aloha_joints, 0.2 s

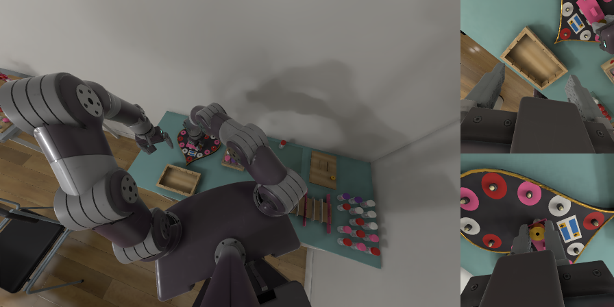R joints -25 66 24 53 0 36 165, 507 22 53, 0 0 -100, -65 76 0, 24. L joints 0 24 16 109 0 32 0, 426 190 259, 0 0 -100, 0 -100 0, 94. Torso joints 805. Base. Head -17 63. Camera 4 -18 880, 43 -14 -89, -30 -95 0
[0.001, 0.413, 0.271, 1.898, -0.002, 0.560, 0.000, 1.00, -0.439, 1.159, 0.421, 0.927, 0.006, 0.635, 2.872, 0.25, 0.805, 0.000, 0.000, 0.000, -0.302, 1.101]

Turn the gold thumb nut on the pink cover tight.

[0.001, 0.413, 0.271, 1.898, -0.002, 0.559, 0.000, 1.00, -0.439, 1.159, 0.421, 0.926, 0.006, 0.636, 2.873, 0.41, 0.805, 0.000, 0.000, 0.000, -0.302, 1.101]
